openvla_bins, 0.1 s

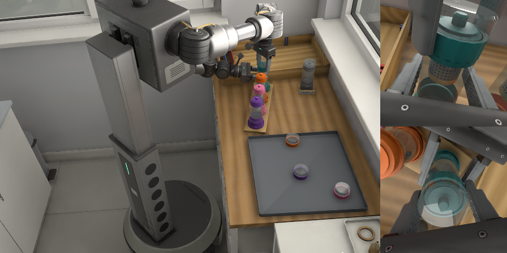R 357 -297 1977, 8 73 68, -53 -55 65, 57. L 369 -259 2011, 99 11 -1, -8 68 -73, 55. Base. Camera 1305, -9 -73 -68

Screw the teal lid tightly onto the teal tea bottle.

128 128 128 128 128 128 169 128 128 128 128 128 128 177 128 128 128
